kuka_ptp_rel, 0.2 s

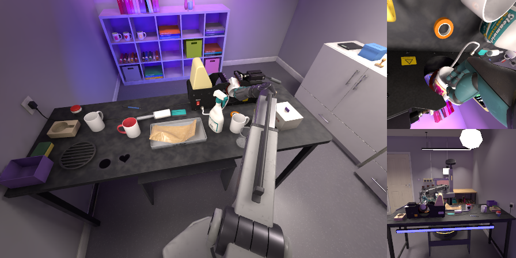R joints 40 90 179 52 -61 167, 754 -403 165, 95 -26 -14, 9 71 -69, 14, tips 12 37 120, 24 66 123, 6 66 123, -8 32 79, -18 32 70. Torso joints 629. Base. Camera 27 145 757, 63 -21 -74, -32 -95 0

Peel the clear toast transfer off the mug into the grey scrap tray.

GRIP(0.5)
SET_thumb({thumb_x 1.4, thumb_y -2.8, thumb_z 1.7})
